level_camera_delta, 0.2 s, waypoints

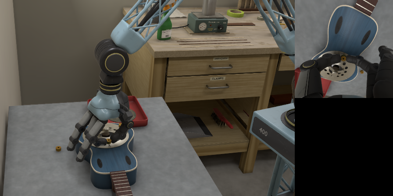R -71 704 1044, -1 100 -1, -82 -1 -57, 12, tips 0 -20 158, 30 108 169, 0 16 160, -30 107 169. Camera 780, 3 46 89, 100 -7 0

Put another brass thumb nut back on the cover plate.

R501502501500500500488t500502499i500500500m500497499r500500500
